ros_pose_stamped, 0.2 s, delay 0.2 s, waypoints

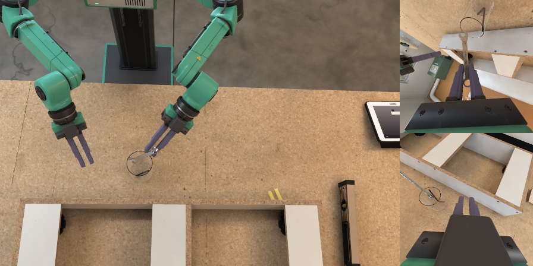R 707 -55 205, 65 30 -69, 42 -91 0, 13. L 681 128 238, 59 -58 -56, 40 81 -43, 12. Camera 968 169 1281, -31 9 -95, 1 100 9
right_pose: {position: {x: 0.7065, y: -0.0551, z: 0.2046}, orientation: {x: -0.899, y: -0.198, z: -0.382, w: 0.082}}
right_gripper: {position: 0.0131}
left_pose: {position: {x: 0.6806, y: 0.1276, z: 0.2379}, orientation: {x: 0.107, y: 0.876, z: -0.289, w: 0.370}}
left_gripper: {position: 0.0117}

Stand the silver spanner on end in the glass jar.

right_pose: {position: {x: 0.7063, y: -0.0546, z: 0.2048}, orientation: {x: -0.900, y: -0.195, z: -0.380, w: 0.087}}
left_pose: {position: {x: 0.6806, y: 0.1274, z: 0.1879}, orientation: {x: 0.107, y: 0.876, z: -0.289, w: 0.370}}
left_gripper: {position: 0.0000}
